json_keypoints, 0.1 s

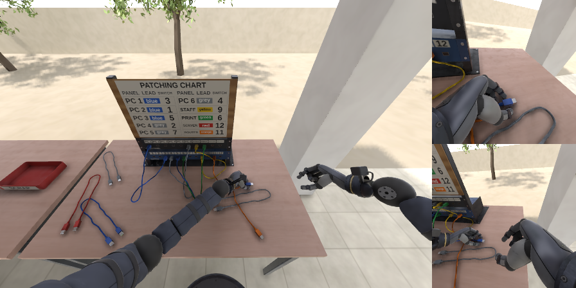R 450 -334 993, 9 64 -77, 99 -14 0, 18, tips 15 24 124, 15 70 125, 7 43 74, -10 40 66, -21 39 60. L 555 -163 814, 1 -69 -72, -100 -2 0, 15, tips 16 -26 125, 15 -68 126, 6 -44 74, -10 -41 66, -21 -39 60. Base. Head 0 42. Camera 133 0 1472, 74 0 -67, 0 -100 0
{"right": {"points": [439.4, -409.9, 1085.0, 431.3, -330.9, 993.0, 468.5, -336.1, 993.0], "thumb": [14.8, 23.9, 124.0], "index": [15.3, 69.6, 125.4], "middle": [6.5, 43.4, 74.2], "ring": [-9.6, 40.1, 66.2], "little": [-21.0, 38.9, 59.9]}, "left": {"points": [553.0, -79.5, 899.9, 537.3, -163.2, 813.5, 572.2, -162.5, 813.6], "thumb": [16.0, -25.7, 124.5], "index": [15.4, -67.6, 125.8], "middle": [6.4, -43.6, 74.2], "ring": [-10.2, -40.5, 66.2], "little": [-21.0, -39.2, 59.5]}, "base": [0.0, 0.0, 0.000], "head": [-0.001, 0.732]}

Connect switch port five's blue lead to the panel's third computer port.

{"right": {"points": [439.7, -409.8, 1085.1, 431.6, -330.9, 993.1, 468.8, -336.0, 993.1], "thumb": [14.9, 23.2, 124.3], "index": [14.9, 70.2, 125.3], "middle": [6.5, 43.5, 74.4], "ring": [-9.8, 40.3, 65.5], "little": [-21.2, 39.3, 59.5]}, "left": {"points": [553.1, -79.4, 898.4, 540.6, -162.8, 811.9, 568.7, -162.3, 811.9], "thumb": [15.0, -30.7, 124.5], "index": [15.4, -61.7, 125.7], "middle": [6.4, -43.7, 74.4], "ring": [-10.3, -40.5, 65.4], "little": [-20.7, -39.2, 59.6]}}
